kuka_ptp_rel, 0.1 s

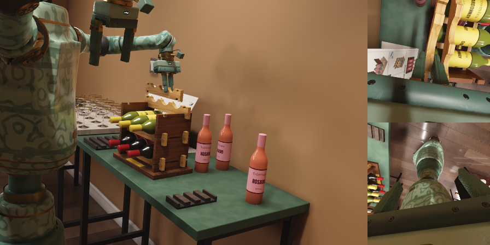R joints 138 71 -98 130 -94 127 -132, 277 -269 451, -9 12 -99, -48 -88 -6, 110. L joints 73 80 -59 96 133 -106 -11, 444 446 304, 14 -26 -96, -87 -49 1, 14. Torso joints 377. Base. Camera 379 -1150 495, 9 98 -20, 99 -7 9

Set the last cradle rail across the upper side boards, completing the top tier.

R: PTP_REL {A1 0.04, A2 0.03, A3 0.03, A4 0.06, A5 0.03, A6 0.02, A7 0.04}
L: PTP_REL {A1 0.99, A2 -0.62, A3 0.05, A4 3.31, A5 0.14, A6 -0.43, A7 4.66}
L: GRIP(0.0)
